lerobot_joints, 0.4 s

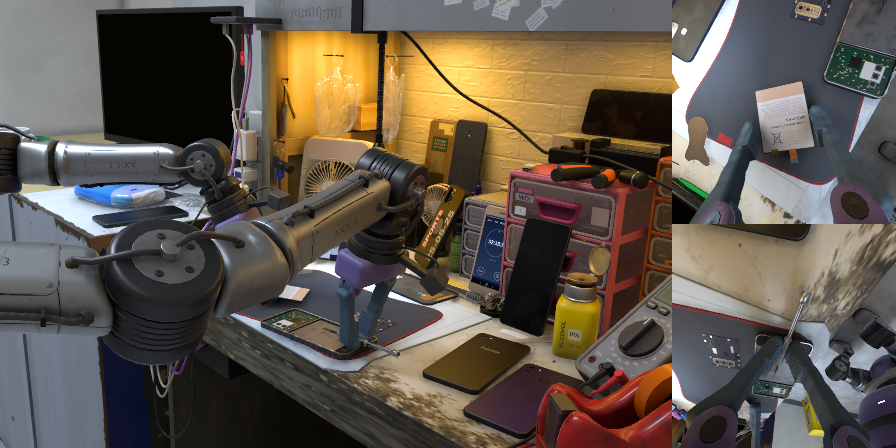R joints 78 23 -54 41 72 -99 -81, 666 -281 24, -2 22 -98, -100 -9 0, 6. L joints 84 -4 -80 39 -99 64 -7, 692 -59 23, 32 -35 -88, -74 -67 0, 62. Torso joints 20. Camera 111 -882 386, 63 73 -26, 76 -65 2
{"right_j1.pos": 77.9, "right_j2.pos": 22.8, "right_j3.pos": -54.4, "right_j4.pos": 40.8, "right_j5.pos": 71.7, "right_j6.pos": -98.6, "right_j7.pos": -81.5, "right_grip.pos": 6, "left_j1.pos": 83.8, "left_j2.pos": -4.4, "left_j3.pos": -79.9, "left_j4.pos": 38.5, "left_j5.pos": -98.9, "left_j6.pos": 63.6, "left_j7.pos": -6.6, "left_grip.pos": 62, "t1.pos": 19.9}

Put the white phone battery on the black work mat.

{"right_j1.pos": 77.7, "right_j2.pos": 22.7, "right_j3.pos": -54.4, "right_j4.pos": 40.4, "right_j5.pos": 71.7, "right_j6.pos": -98.4, "right_j7.pos": -81.7, "right_grip.pos": 0, "left_j1.pos": 83.7, "left_j2.pos": -4.6, "left_j3.pos": -79.9, "left_j4.pos": 38.0, "left_j5.pos": -98.8, "left_j6.pos": 63.5, "left_j7.pos": -7.0, "left_grip.pos": 73, "t1.pos": 19.7}
